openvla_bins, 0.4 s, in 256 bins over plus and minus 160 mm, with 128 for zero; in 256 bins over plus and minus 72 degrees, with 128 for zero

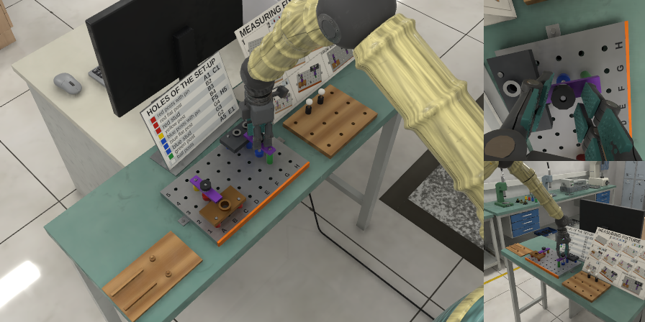R 47 -68 1454, 3 61 79, 29 75 -59, 40. Camera 1212, -3 -61 -79

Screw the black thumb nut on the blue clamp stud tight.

127 128 127 125 73 56 90
